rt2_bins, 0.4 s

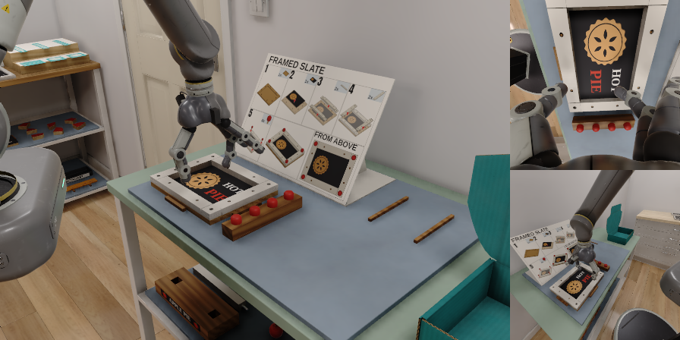R 444 330 100, 3 1 -100, 94 34 3, 85, tips 0 -62 176, 30 123 159, 0 46 178, -30 125 157. Base. Camera 298 -665 563, 22 87 -43, 96 -27 -4

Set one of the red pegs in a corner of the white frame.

0 134 81 130 129 128 237 166 128 137 128 128 128 128 128 117 128 128 128 128 128 128 128
